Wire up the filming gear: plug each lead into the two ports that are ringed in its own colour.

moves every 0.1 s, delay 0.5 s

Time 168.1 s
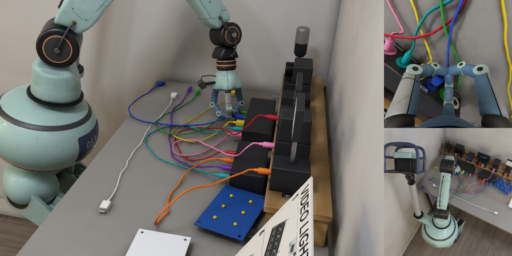C527 R538658581508598480501520598000t500493633i507504633m496505632e477532585

R505500500500501499500
R506500501499502498500
R507500501499503497500
R509500500500503497500
R511500499
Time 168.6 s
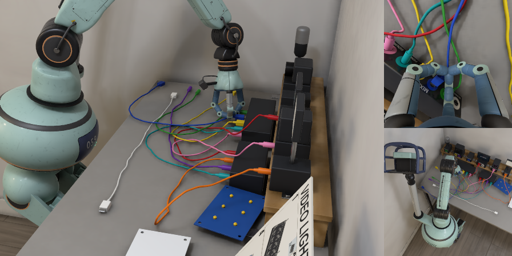C527 R539658581507598480501520598000t500493633i507504633m496505632e478533585

R513500498
R514500498
R513500498
R513500497
hold
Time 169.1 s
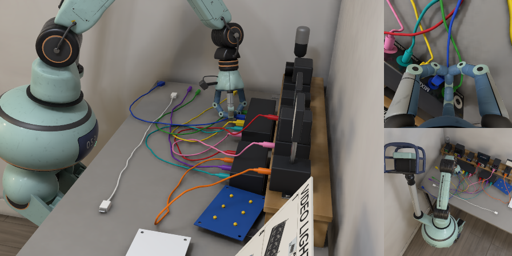C527 R540659581509597479506521598000t500493633i507504633m496505632e479533585

hold
R506500499
R500500500t500526472i468481455m530480456
R499501500t500519481i474484469m523484470
R498500500t500502494i492495490m505494491
